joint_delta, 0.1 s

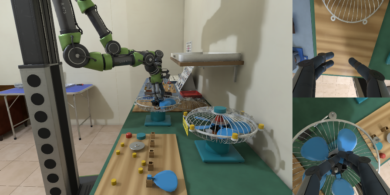R joints -21 0 92 7 -57 142, 510 -87 148, 13 -25 -96, -62 -77 12, 0, tips 0 -11 144, 12 1 144, -12 11 147. L joints 13 20 65 37 -101 69, 557 266 143, 0 0 -100, -18 -98 1, 36, tips 0 27 146, 12 -26 146, -12 -26 147. Torso joints 831. Base. Camera 335 -1019 407, 10 96 -25, 99 -11 -3

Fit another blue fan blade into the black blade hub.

R477536460447452537500t500507497i500499499m500488495 L500500500500500500499t500500500i500501500m500500500 B500500500
